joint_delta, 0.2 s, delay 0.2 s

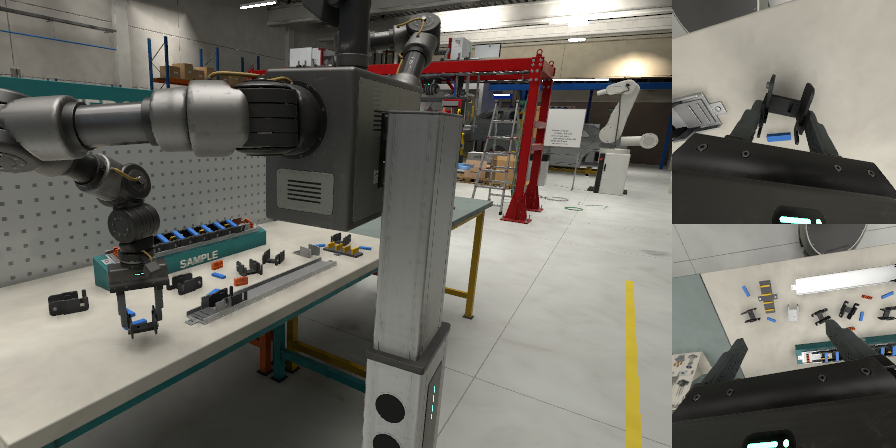R joints 5 134 5 122 -72 42 129, 326 -489 444, 0 0 -100, 0 100 0, 110. L joints 87 37 -119 121 -64 -18 138, 399 254 56, 0 -1 -100, 53 85 0, 57. Torso joints 853. Base. Camera -346 802 476, 45 -86 -23, -88 -47 4

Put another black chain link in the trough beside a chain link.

R500499500501500499501500 L528356533530453535482491 T501 B500500500
